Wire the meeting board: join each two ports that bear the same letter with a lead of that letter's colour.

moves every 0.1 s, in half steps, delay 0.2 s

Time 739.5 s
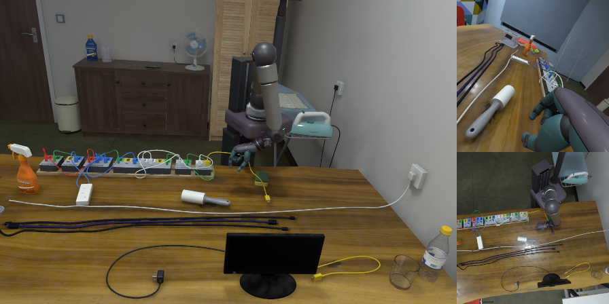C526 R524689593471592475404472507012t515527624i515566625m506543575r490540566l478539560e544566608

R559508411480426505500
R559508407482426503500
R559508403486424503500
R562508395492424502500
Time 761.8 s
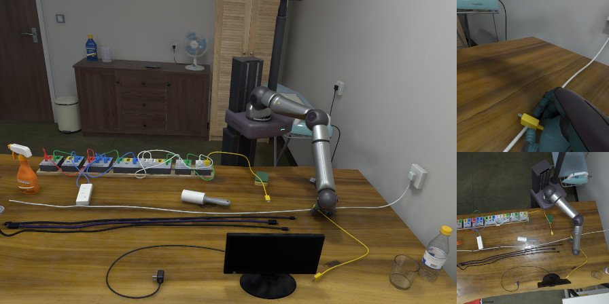C526 R617727577471585543582500557009t517530606i518564608m507543574r490540566l478539560e604627602

Ri501495500
Rt500501500i501495500
Rt500498499i500499499
Rt500502499i500496498m500500499r500500498l501500499
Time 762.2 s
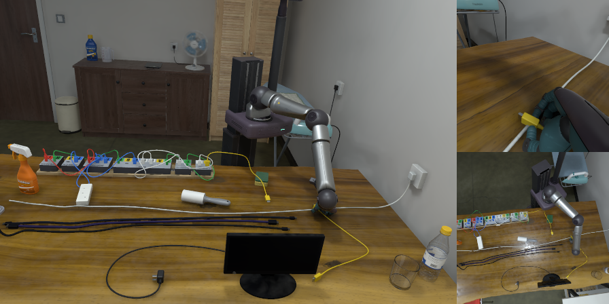C526 R617727577471585543582500557002t517534606i519559608m507543574r490540566l478539560e604627602

Rt501506497i501494496m500500497r500500497l501500497
Ri501493497
Rm500500497r500500497l501500497
Rm500500497r500500497l501501497
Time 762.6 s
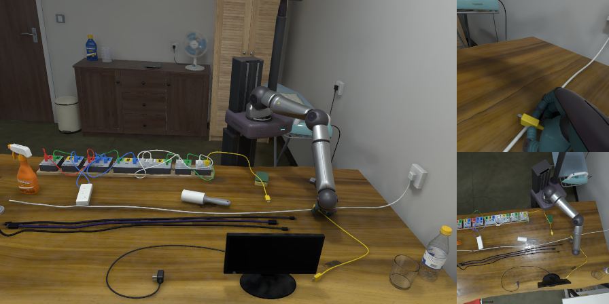C526 R617727577471585543582500557001t518534606i519557608m507543572r490540564l479539558e604627602

Rt500506498m500500497
Rm500500497r500500497l500500498
Rm500500497l500500498
R498496502t501508496i502492495m500500497r500501497l500500498
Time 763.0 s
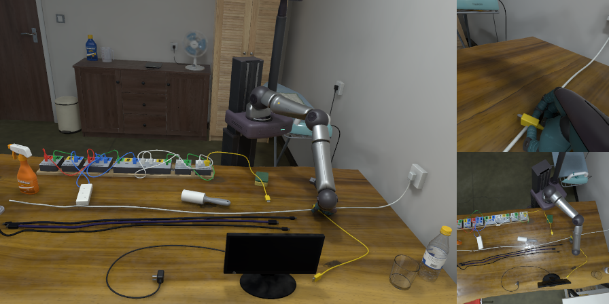C526 R617727577471585543582500557001t518534606i518557608m507543569r490540561l479540555e604627602

R498486502t502515492i503486491l500501499
R498470502498502502500t503521486i505480485m500501498l500501499
R498438500496502504500t503521487m500501498r500501499l500501499
R498408500492502508500t503522486i504479485r500501499
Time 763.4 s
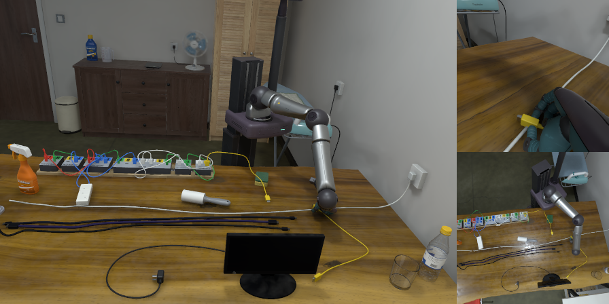C526 R617725577470585543582500557001t517534606i519557608m507544565r490541558l479540553e605626603

R498380502489500515500m500501498r500501499l500501499
R498364504483502521500r499501499l500501499
R498356504477504525500
R498354504473508527500
